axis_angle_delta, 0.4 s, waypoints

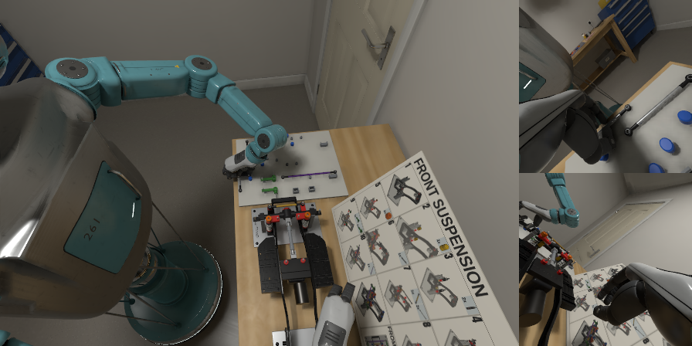R 631 -145 145, 35 45 -82, 29 79 55, 12, tips 15 33 124, 21 60 125, 4 60 125. L 385 240 3, 0 0 -100, 99 12 0, 0, tips 17 -38 106, 18 -61 108, 6 -43 74. Base. Camera 507 -228 732, -7 55 -83, 100 4 -6

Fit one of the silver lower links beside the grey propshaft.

right position: 0.0 0.0 0.0; gripper: 1.2; thumb: 0.0 0.0 -0.1; index: 0.0 0.0 0.0; middle: 0.0 0.0 0.0
left position: 0.0 0.0 -0.3; rotation: -0.17 0.98 -0.08 0.1; gripper: 0.0; thumb: 0.1 0.1 -0.1; index: 0.1 0.3 -0.1; middle: 0.0 0.0 -0.5
base: 0.0 0.0 0.0
